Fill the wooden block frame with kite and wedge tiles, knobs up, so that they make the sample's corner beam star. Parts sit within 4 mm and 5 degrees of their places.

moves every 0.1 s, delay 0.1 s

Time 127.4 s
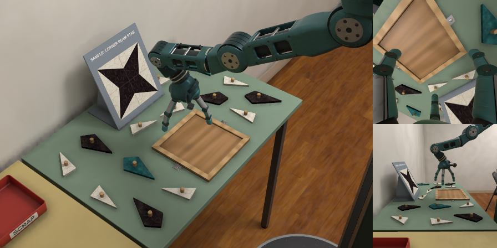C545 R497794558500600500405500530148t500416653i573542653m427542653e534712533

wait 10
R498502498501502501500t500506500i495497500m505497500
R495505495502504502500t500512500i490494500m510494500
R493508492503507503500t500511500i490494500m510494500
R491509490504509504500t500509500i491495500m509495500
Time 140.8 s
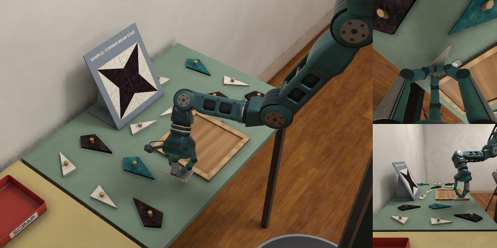C545 R493807512497600500526501597008t500489652i511506651m489507652e561742509

R499486515503485508500
R500487517504483509500
R501489516505483510500
R501490515506483509500
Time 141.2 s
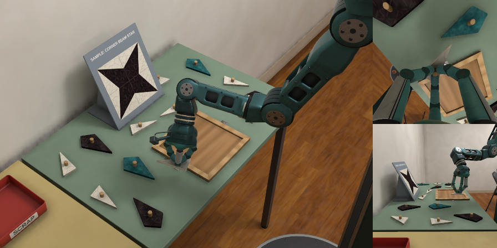C545 R493802518484599503504498600008t500489652i511506651m489507652e564742510

R502490514506484509500
R503491514507484508500
R504492514508484508500
R503492513509484508500
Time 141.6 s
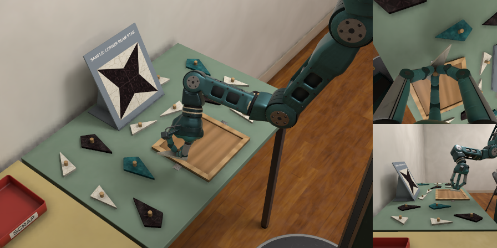C545 R493798524471595507481487597008t500489652i511506651m489507652e567744510

R504493513510485507500
R506494512511485507500
R506493512511485507500
R507493511512485506500
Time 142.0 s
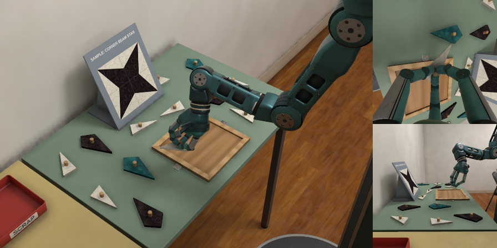C545 R495796529460591512465472590008t500489652i511506651m489507652e570745510

R506494512512486505500
R507495511513486504500
R508495511513486504500
R509495510514486503500
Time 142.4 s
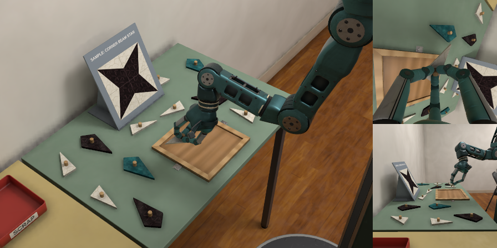C545 R497793534450585518450455574008t500489652i511506651m489507652e575746508

R509496511515486501500
R513496514520481499500
R518497517524476496500
R521499519525473491500i490495494
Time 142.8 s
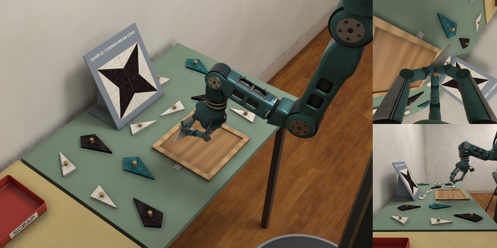C545 R503791541443578526433438541008t500489652i511506651m489507652e582748504

R522500519524472486500
R522503518521472481500
R522506518518472478500
R521509518514472476500
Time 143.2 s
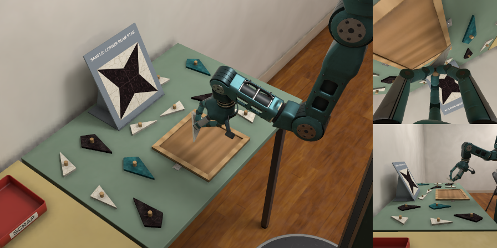C545 R512792548451583528413452491008t500489652i511506651m489507652e584748503

R519510517509473475500
R515509514505477478500
R512508510502482483500
R510507509501485487500
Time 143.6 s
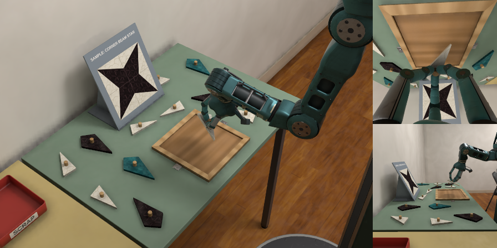C545 R519796554469593522411481458008t500489652i511506651m489507652e580748505

R510507509500485488500
R510507509499484488500i489494494m512494493
R509508509498484489500
R509509509498484489500
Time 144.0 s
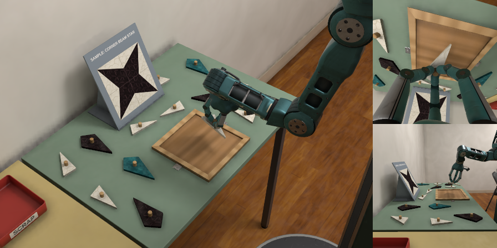C545 R524799558481597515421494439008t500489652i511506651m489506651e578747507

R509509509497484490500
R509510510496483490500
R509510510495483491500
R508512510495483492500
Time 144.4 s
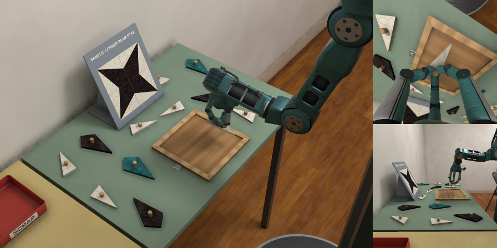C545 R528804561493600506438500422008t500489652i511506651m489506651e577746509

R507513510495484493500
R506512509496487495500
R504511507498490497500
R502513503
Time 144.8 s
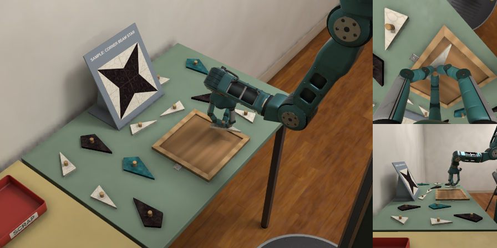C545 R530809565500600499454500411008t500489652i511506651m489506651e576746511

R501515500500498500500
R500511500
R500507500
hold
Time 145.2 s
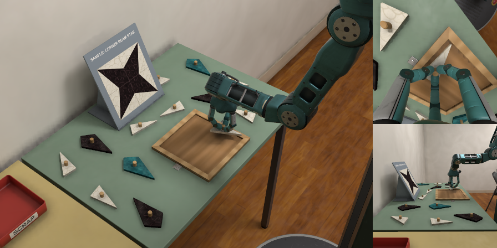C545 R531813565500600499455500411008t500489652i511506651m489506651e576746511

hold
R500500500
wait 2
R500501501
R500503502
R500505502
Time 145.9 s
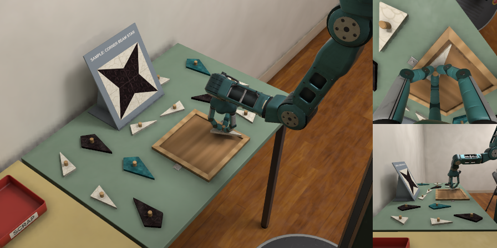C545 R531814565500600499455500411008t500489652i511506651m489506651e575746512

R500506501
R500506500
R501507499
R501505501
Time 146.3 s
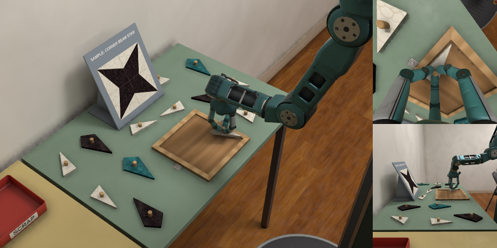C545 R531817566500600499455500411008t500489652i511506651m489506651e575746512

R502504503
hold
R502501501
Rt500508496m512494493
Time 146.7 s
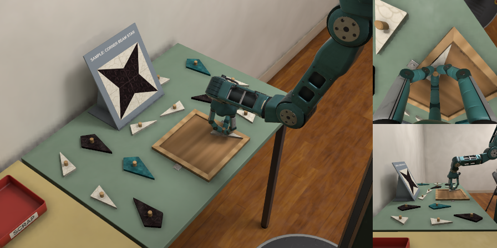C545 R531818566500600500455500411008t500490651i511506651m489506651e575746512

R501501500m512494493
Rt500506497i491496496m509495495
Rt500502499i497498499m503498499
Rt500499500i501500500m499500500
Rt500499500i501501500
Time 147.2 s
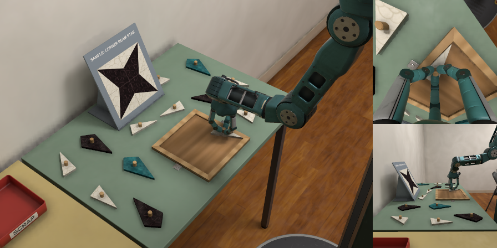C545 R531818566500600500455500411008t500489651i511507652m488507652e575746512

Rt500498500i502501500m498501500
Rt500497500i502501500m498501500
Rt500492500i505503500m495503500
Rt500487501i510506501m491505501
Rt500487501i511506501m489506501
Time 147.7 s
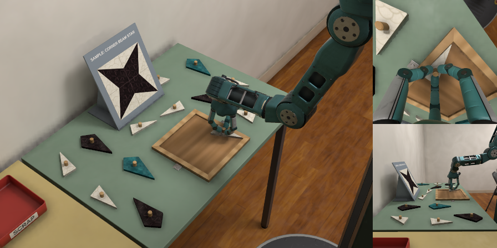C545 R531818566500600500455500411014t500486651i514508651m486508651e575746512

Rt500495501i510506501m490506501
R500499500i508504501m492505501
R500489500t500502500
R501479501i500500501m498501501
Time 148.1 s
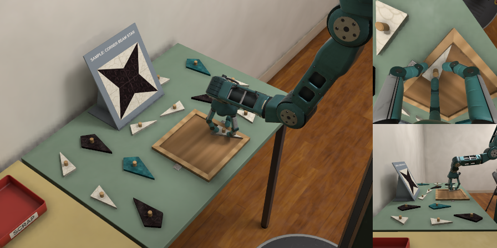C545 R532817566500600499455500411038t500475653i525515652m475514652e576746512

R506479508500503500500i496497500m504498500
R514486516500507500500i495497500m505497500
R523492526500512500500m505497500
R529496534501515500500i498499500
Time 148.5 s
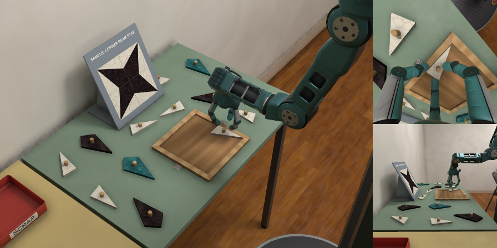C545 R536810571500600499450500414034t500476652i522513653m477513652e577746514

R532501537501517500500
R531505536500516499500
R526507529500513499500
R519507521501509500500
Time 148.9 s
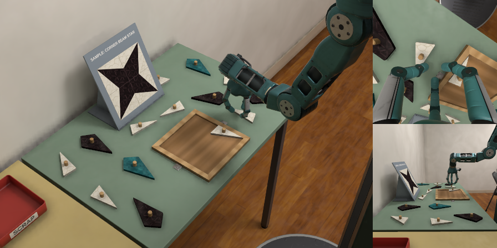C545 R548811585500600499431500427031t500476652i521512653m479512653e576743522

R511506512501506500500
R505504506
hold
R500501500
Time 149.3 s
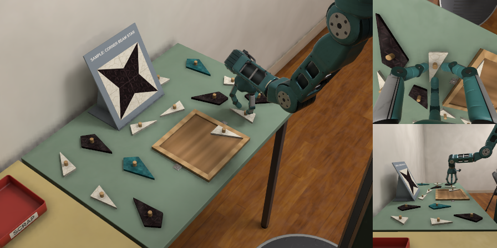C545 R552813590500600500426500432031t500476652i521512653m479512652e576743525

hold
R500501500
hold
hold
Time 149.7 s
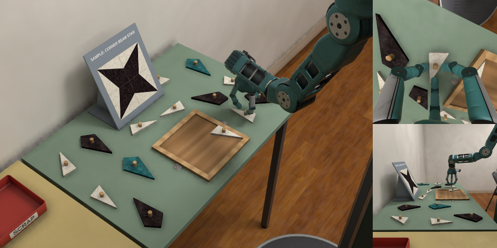C545 R552813590500600500426500432031t500476652i521512652m479512653e576743525

R500507500t500503500i498499500m502499500
R500515499t500508500i493496500m507496500
R500515499t500511500i490494500m510494500
R500509500t500505498i492496497m508496497
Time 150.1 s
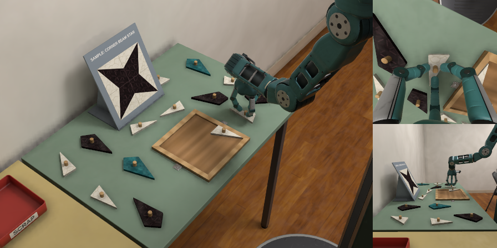C545 R552818590500600500426500432019t500483652i516509653m485509653e575742526

Rt500501500i498499500m502499500
R500501500500501500500t500503500i497498500m502499500
R500500500t500507498i491495496m509495496
Rt500515492i481489488m519489488
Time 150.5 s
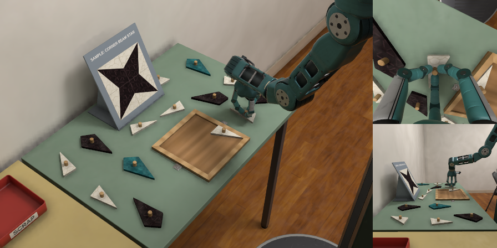C545 R552819590500600500426500433010t500487652i512507652m489507652e575742526

Rt500518489i477487483m523487483
R500499500t500515492i481489487m520489487
R500493500t500513493i482490488m518490488
R500485500i483490489
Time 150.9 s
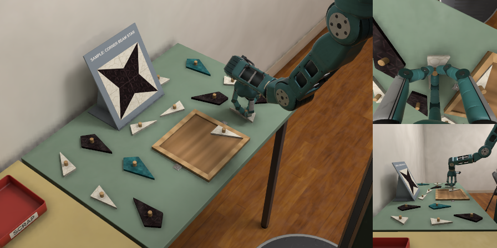C545 R552818590500600500426500433007t500488651i510506651m490506651e575742526

R500478499t500512493m517490489
R500476499i484491489
R500484500
R500494500
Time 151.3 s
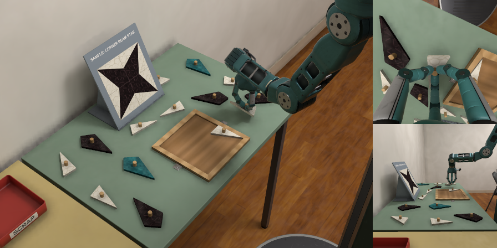C545 R552809590500600500426500433007t500488651i510506651m490506651e576743524

hold
hold
R494495498500496500500
R487490494500492500500t500513493i483490489
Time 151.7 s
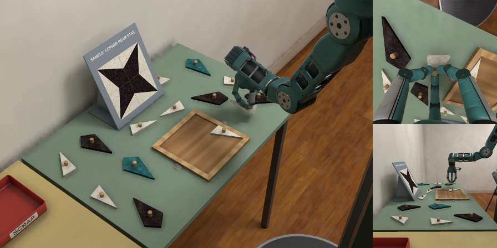C545 R551809590500600500427500432007t500488651i510506651m490506651e576743524

R477489489500487500500
R470492485500484500500
R466494483500481500500
R465497483500480500500
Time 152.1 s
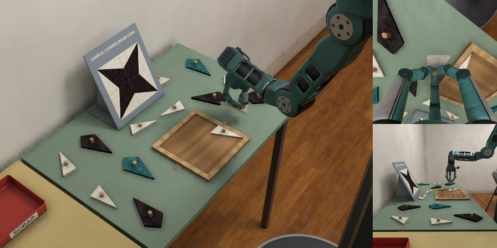C545 R540805584500600500444500417007t500488651i510506651m490506651e574744520

R465499484500480500500
R466500484499481500500
R466500484499481501500
R466500484500481501500
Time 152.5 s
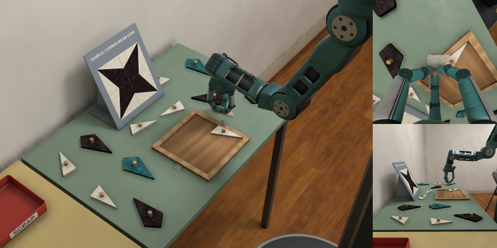C545 R526805577501600500469500405007t500488651i510506651m490506651e571743518

R466500483500481500500
R466499483500481500500
R466499484500481501500
R466500484500481501500
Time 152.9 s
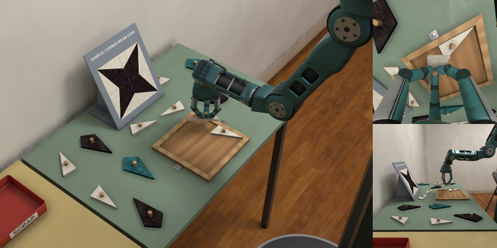C545 R512805570501600500496500400007t500488651i510506651m490506651e566742517

R466501484499480501500
R466502483499480500500
R465504483500481500500
R467507484500482501500
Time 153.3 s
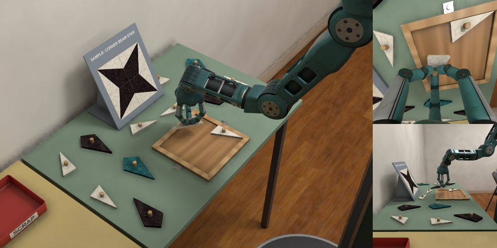C545 R498806563501600500523500403007t500488651i510506651m490506651e559739516

R475509488500486501500
R484510492500490501500
R493513496
R497514499
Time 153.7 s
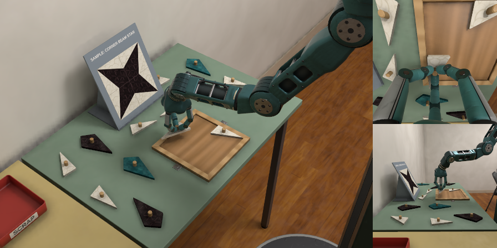C545 R490810560501600500538500408007t500488651i510506651m490506651e555737516

R500512501
R500507501
R500503500
hold
